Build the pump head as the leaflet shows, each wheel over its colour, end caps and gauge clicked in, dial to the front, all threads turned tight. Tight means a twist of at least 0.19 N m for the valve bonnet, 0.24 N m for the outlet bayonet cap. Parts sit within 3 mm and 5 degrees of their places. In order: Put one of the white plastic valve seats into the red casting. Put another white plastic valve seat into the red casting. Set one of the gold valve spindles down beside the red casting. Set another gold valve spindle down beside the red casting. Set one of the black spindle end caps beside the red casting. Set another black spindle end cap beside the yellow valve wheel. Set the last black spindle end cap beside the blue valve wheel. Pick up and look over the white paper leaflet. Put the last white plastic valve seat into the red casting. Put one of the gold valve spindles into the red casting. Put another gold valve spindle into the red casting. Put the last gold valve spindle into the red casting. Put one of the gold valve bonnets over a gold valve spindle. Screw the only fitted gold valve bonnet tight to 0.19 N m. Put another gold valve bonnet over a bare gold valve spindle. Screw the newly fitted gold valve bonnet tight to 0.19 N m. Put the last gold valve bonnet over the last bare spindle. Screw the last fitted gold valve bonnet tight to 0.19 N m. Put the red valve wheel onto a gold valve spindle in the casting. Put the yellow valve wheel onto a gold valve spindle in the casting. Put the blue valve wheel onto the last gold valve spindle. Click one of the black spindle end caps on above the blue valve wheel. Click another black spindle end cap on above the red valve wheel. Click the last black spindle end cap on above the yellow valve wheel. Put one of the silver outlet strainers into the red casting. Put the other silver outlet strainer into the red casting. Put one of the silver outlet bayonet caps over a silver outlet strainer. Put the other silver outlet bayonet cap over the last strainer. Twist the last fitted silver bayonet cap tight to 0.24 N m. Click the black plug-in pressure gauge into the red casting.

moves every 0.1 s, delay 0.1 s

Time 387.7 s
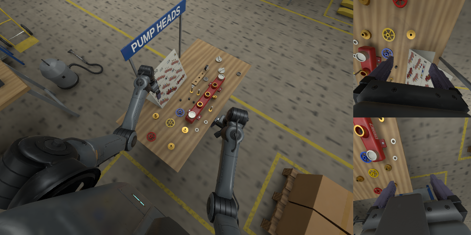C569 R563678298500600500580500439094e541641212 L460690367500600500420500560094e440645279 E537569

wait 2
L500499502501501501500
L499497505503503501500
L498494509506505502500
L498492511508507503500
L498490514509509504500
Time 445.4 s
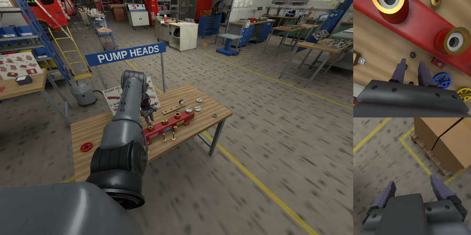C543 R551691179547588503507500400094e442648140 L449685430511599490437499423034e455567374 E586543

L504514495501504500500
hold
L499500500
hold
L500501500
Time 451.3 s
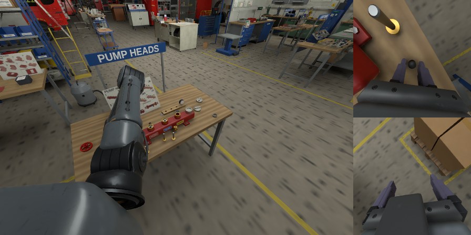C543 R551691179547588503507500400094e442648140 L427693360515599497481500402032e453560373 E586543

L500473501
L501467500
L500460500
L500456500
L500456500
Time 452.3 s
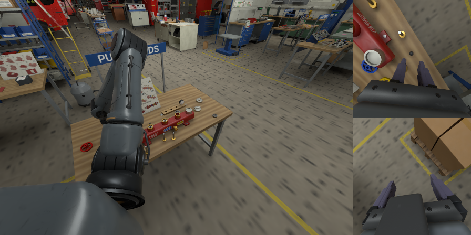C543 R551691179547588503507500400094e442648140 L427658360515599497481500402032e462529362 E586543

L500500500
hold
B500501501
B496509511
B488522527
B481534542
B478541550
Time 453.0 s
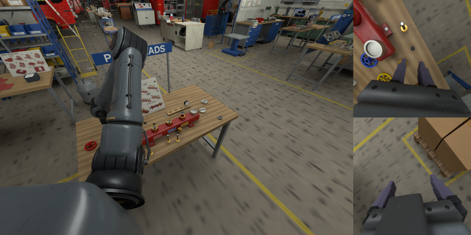C544 R553694188547588505511500401094e446651146 L422661364515599498485500401032e456532368 E586543

B479539548
B484530537
B492515520
hold
hold
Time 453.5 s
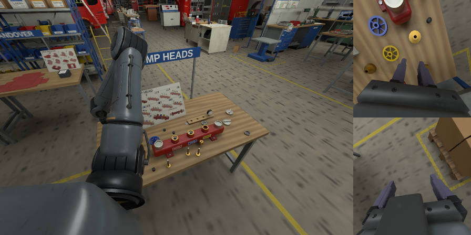C543 R553693177547588504507500400094e445649137 L428659358515599497481500402032e463530360 E586543

hold
hold
hold
hold
L505492503500500500503
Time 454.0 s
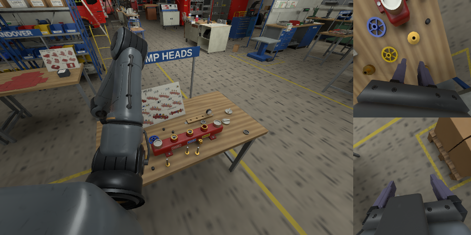C543 R550695177547588504507500400094e441652138 L425662358515599497481500402032e460533360 E586543

L511485510500500501500
L522487520500499502500
L531494528500499502500
L536501531501499502500
L538506532501499502500
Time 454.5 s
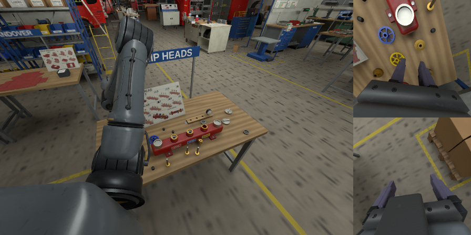C543 R550695177547588504507500400094e441652138 L438658369512599498482500402035e468525354 E586543

L538510533500499502500
L537512533500499502500
L537514532501499502500
L536515531501499502500
L536517531501499502500
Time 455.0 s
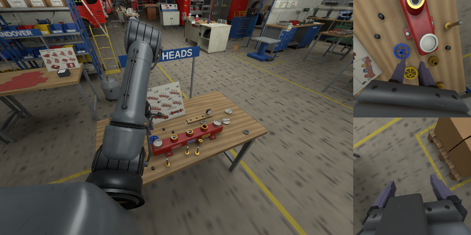C543 R550695177547588504507500400094e441652138 L459665387508600499484500401035e474529356 E586543

L535518531501499502500
L534520530501499502500
L534521530500499502500
L534523529500499502500
L533525529501499502500
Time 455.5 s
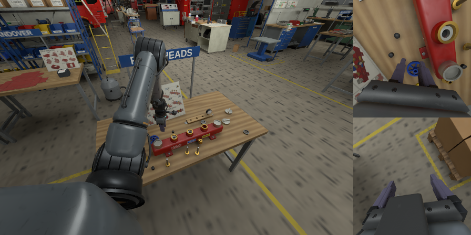C543 R550695177547588504507500400094e441652138 L478676404504600499486499401035e476541363 E586543

L530528527501499502500
L527530523501499502500
L519529516501499502500
L511525510
L504514505
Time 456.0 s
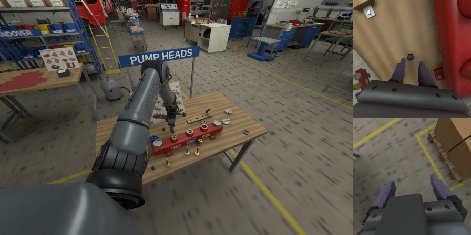C543 R550695177547588504507500400094e441652138 L490692415500600499488500401035e477559369 E586543

L501504501
L500500500501500500500
hold
hold
L500507500
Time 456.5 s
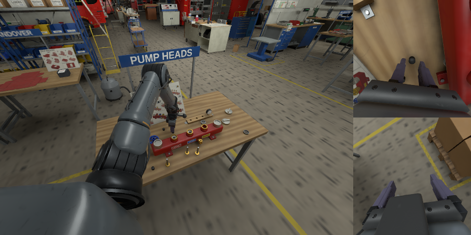C543 R550695177547588504507500400094e441652138 L490693415500600500488500401035e476560370 E586543

L500515500
L500517500
L500514499
L500508500
hold
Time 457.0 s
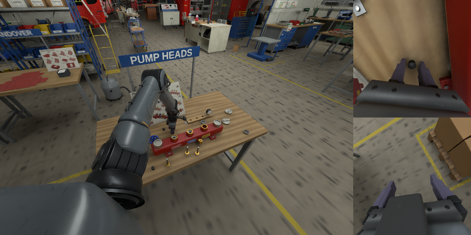C543 R550695177547588504507500400094e441652138 L490700415500600500488500401035e475567371 E586543

hold
hold
L500500500500500500465
hold
hold
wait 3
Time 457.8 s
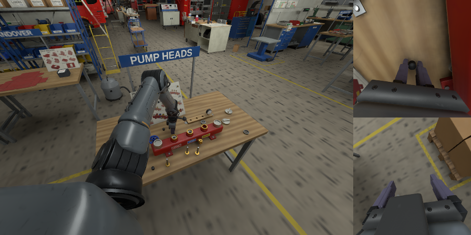C543 R550695177547588504507500400094e441652138 L490700415500600500488500401019e475567371 E586543

hold
hold
L500494500
L500484500
L493475499
L479471497
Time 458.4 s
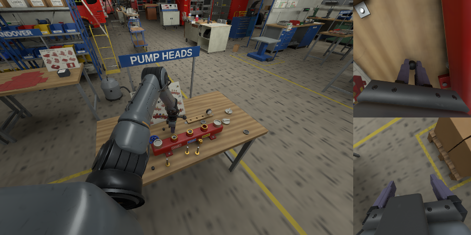C543 R550695177547588504507500400094e441652138 L489693415500600501488501401019e476561370 E586543

L464474494
L452483492
L447491491
L445496491
L445500491
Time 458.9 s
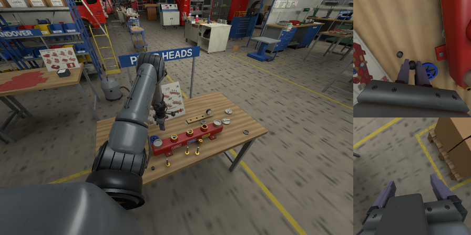C543 R550695177547588504507500400094e441652138 L464685411500600501488501401019e472551368 E586543

L446503491
L446505491
L446508491
L447511491
L448514491
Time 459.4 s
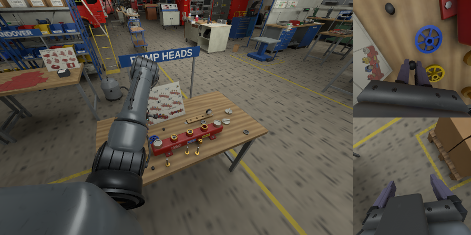C543 R550695177547588504507500400094e441652138 L434688406500600500488500401019e465558370 E586543

L455517493
L467519495
L481518497
L492514498
L499509500
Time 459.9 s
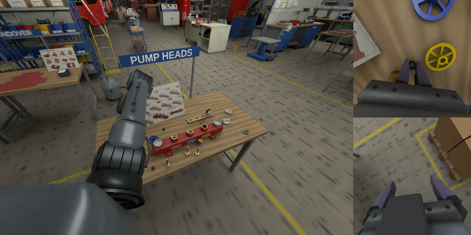C543 R550695177547588504507500400094e441652138 L419697403500600500488500401019e458571372 E586543

L501507501
L500505500
hold
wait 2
L500500501500500500515
hold
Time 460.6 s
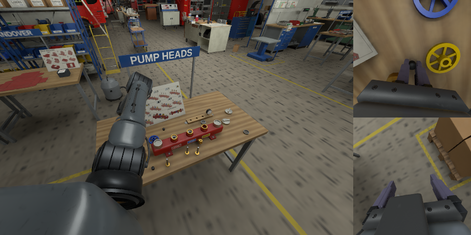C543 R550695177547588504507500400094e441652138 L419699403500600500488500401019e457572372 E586543

hold
hold
hold
hold
L501495500
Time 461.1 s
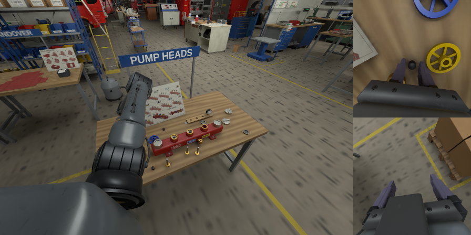C543 R550695177547588504507500400094e441652138 L419699403500600500488500401034e457572372 E586543

L501486500
L508479503
L521477508
L534480512
L543485515
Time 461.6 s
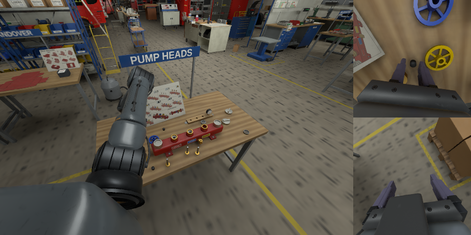C543 R550695177547588504507500400094e441652138 L425690406500600501488501401034e462562371 E586543

L546491517
L547494517
L547497517
L547499517
L546503517
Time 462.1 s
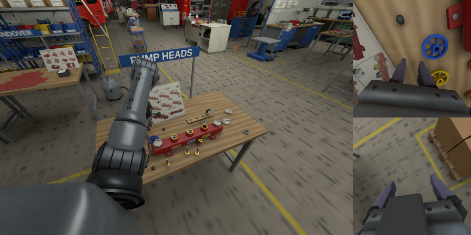C543 R550695177547588504507500400094e441652138 L451687415500600500488500401034e468556369 E586543

L545507517
L539511514
L528514510
L515513505
L505507502
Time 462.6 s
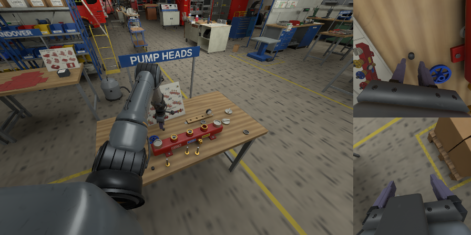C543 R550695177547588504507500400094e441652138 L471692422500600500488500401034e469563371 E586543

L501502501500500500500
hold
hold
L500507500
L500515500
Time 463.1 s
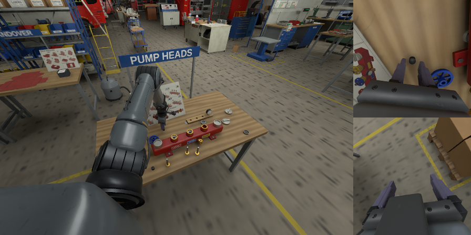C543 R550695177547588504507500400094e441652138 L471693423500600500488500401034e469564371 E586543

L500517499
L500514500
hold
L500502500
hold
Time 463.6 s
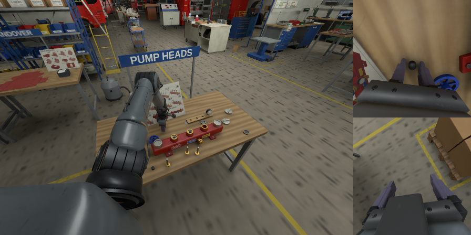C543 R550695177547588504507500400094e441652138 L471700423500600500488500401034e467570372 E586543

hold
hold
hold
L500500500500500500466
hold
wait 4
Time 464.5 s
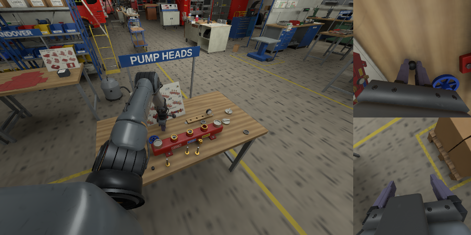C543 R550695177547588504507500400094e441652138 L471700422500600500488500401019e467570372 E586543

L500495500
L500487500
L495481499
L486478495
L473483491
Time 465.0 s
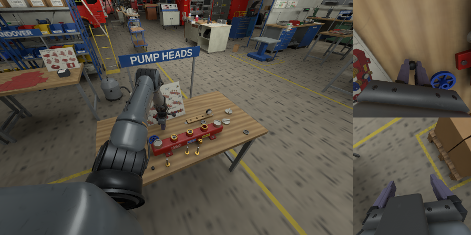C543 R550695177547588504507500400094e441652138 L470694422500600500488500401019e469562371 E586543

L463491488
L457498485
L456502485
L457506485
L458509486500499500500
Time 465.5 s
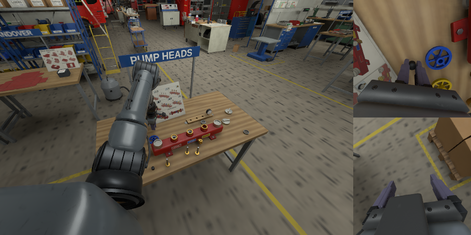C543 R550695177547588504507500400094e441652138 L448691415500600500488500401019e466560371 E586543

L463511487
L472512490
L483512494
L493510498
L499509500
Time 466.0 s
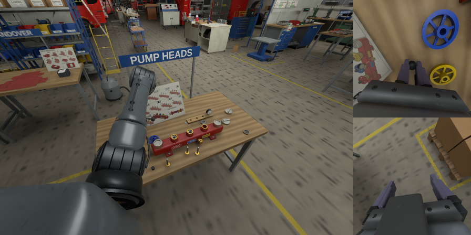C543 R550695177547588504507500400094e441652138 L433697409500600500489500401019e462567372 E586543

L501507501
L500505500
L500502500
hold
hold
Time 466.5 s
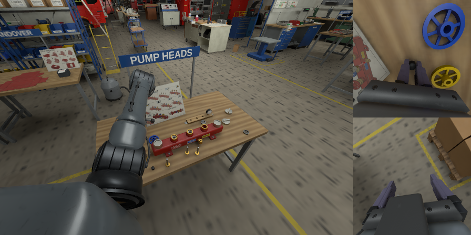C543 R550695177547588504507500400094e441652138 L433699410500600500489500401019e461569372 E586543

hold
L500500500500500500513
hold
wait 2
L500499500
L500492500
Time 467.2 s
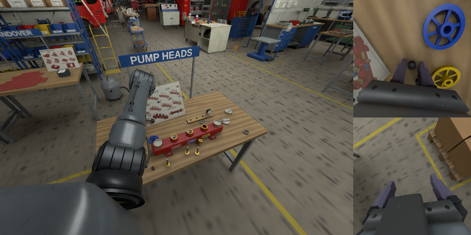C543 R550695177547588504507500400094e441652138 L433699410500600500489500401032e461568372 E586543

L500484500
L500479501
L500480500
L500488499
L500496500
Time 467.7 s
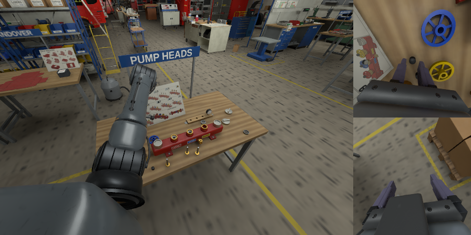C543 R550695177547588504507500400094e441652138 L433691410500600500489500401032e464562371 E586543

hold
L500500500
hold
R500497500e500497500 L500497500e503498500
R500491500e500491500 L500491500e503493500
R500485500e500484500 L500484500e501485500
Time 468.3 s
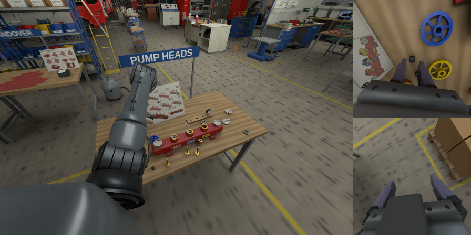C543 R550694177547588504507500400094e441651138 L433689410500600500489500401032e465560371 E586543

R500479500e500480500 L500479500e500480500
R500475500e500479501 L500475500e501476499
R500474500e500480501 L500474500e502476499
R500479501e500480500 L500479500e501480500
R500480500e500480500 L500481500e500480500
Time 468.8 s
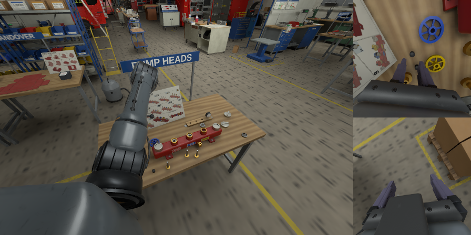C543 R552689179547588504508500400094e444647139 L435684411500600500490500401032e467555372 E586543

R500481500e500480500 L500481500e499480500
R500480500e500480500 L500481500e500480500
R500480500e500480500 L500481500e500481500
R500480500e500480500 L500480500e500480500
R500481500e500480500 L500481500e500480500
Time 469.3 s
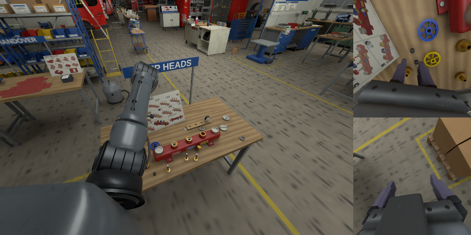C543 R551691178547588504507500400094e443649139 L435686411500600500489500401032e467557372 E586543

R500481500e500480500 L500480500e500480500
R500481500e500480500 L500480500e500480500
R500480500e500480500 L500480500e500480500
R500480500e500480500 L500481500e500481500
R500484500e500480499 L500484500e499483501
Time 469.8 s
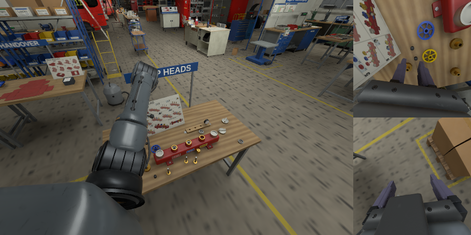C543 R549687176547588504508500400094e441645136 L431682408500600500490500401032e463553369 E586543

R500490500e500483499 L500490499e498488501
Re500492499
hold
hold
hold
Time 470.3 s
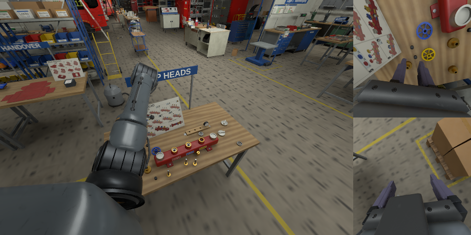C543 R549694177547588504507500400094e441650138 L433689410500600500489500401032e464560372 E586543

hold
B500500501
B498504509
B494511523
L498498502 B489518538
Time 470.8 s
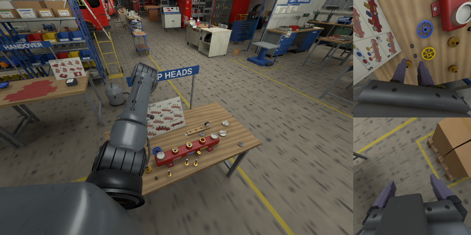C544 R548692180547588504509500400094e439649140 L427687411500600500491500400032e459558373 E586543

B485525550
B482529560
B480532567
B479534571
B479534571
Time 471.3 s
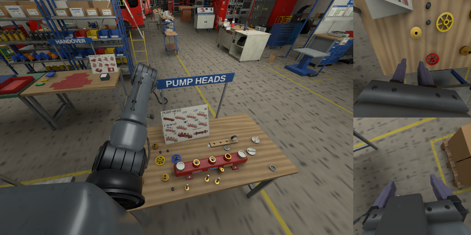C543 R554691187547588507514500401094e449648141 L421686411500600500496500400032e455558375 E586543

B481531567
B483528560
B486523550
B489518537
L501501499 B493511523
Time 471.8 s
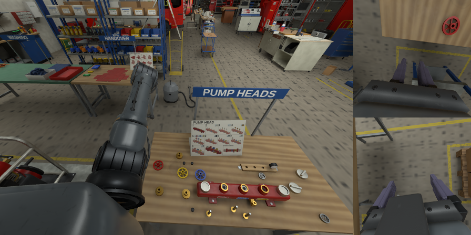C543 R551692181547588504509500400094e444649139 L430687411500600500491500400032e463559373 E586543

hold
hold
hold
hold
hold
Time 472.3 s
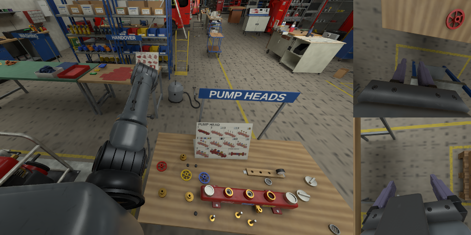C543 R552693178547588503507500400094e443650140 L436688412500600500489500401032e467559373 E586543

hold
hold
E491503
E469509
E437517
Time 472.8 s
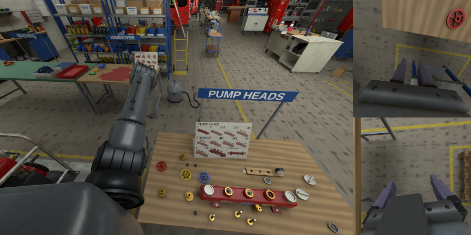C543 R552693179547588504508500400094e444650139 L435688411500600500490500401032e466559373 E584544

E404526
E378533
E363537
E360537
E372534
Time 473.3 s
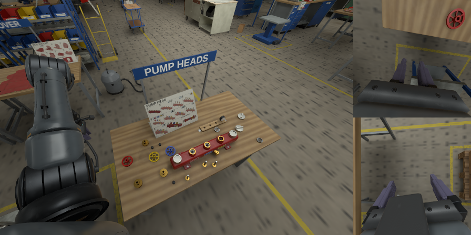C551 R573689213539588526555500417094e497646126 L357684358500600500539500408032e403556340 E547554

E395528
E429519
hold
hold
hold
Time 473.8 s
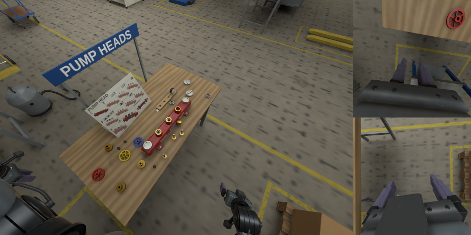C560 R569688251520588543590500457094e550645138 L310683265500600500581500441032e359555273 E525559

hold
hold
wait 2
L504490506501499497518
L509480514503497493500
L516477529504496489500
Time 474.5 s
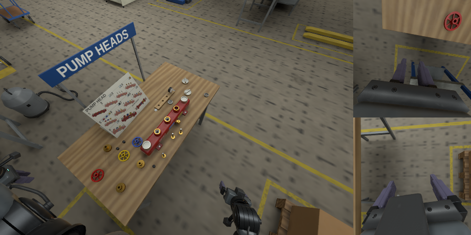C560 R570687255520588543591500458094e552644141 L312677268505600502583497444032e360551274 E525560

L524481541505495486500
L529486548506495485500
L530490549506495485500
L529493550507495485500
L529496551507494485500
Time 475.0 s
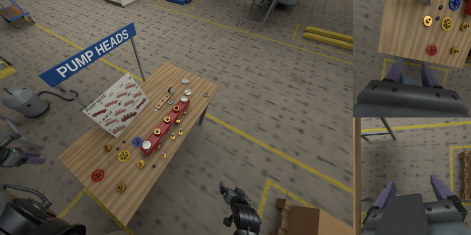C560 R570687255520588543591500458094e552644141 L327670293531594515585480451050e359548272 E525560

L530499551507494485500
L530500551508495486500
L529502551508495486500
L528504551508494486500
L528506550509494486500
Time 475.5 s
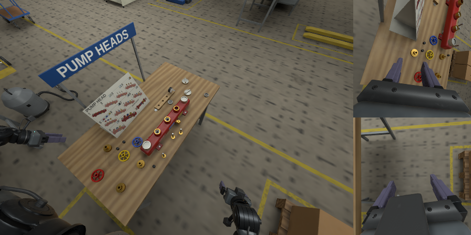C560 R570687255520588543591500458094e552644141 L342670321552579531582463456050e355560268 E525560

L528508550509495486500
L527513548509495487500
L525518546510494488500
L519522534508495489500
L511522520506496492500
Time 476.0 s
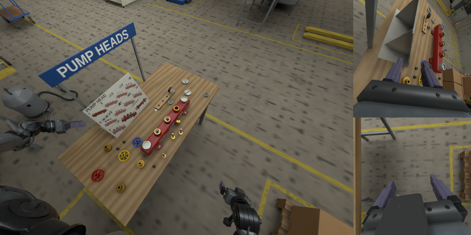C560 R570687255520588543591500458094e552644141 L356678346566558548575451456050e358591270 E525560

L504515507504498496500
L499505501502499499500
hold
L499500500
L502502500500500500480
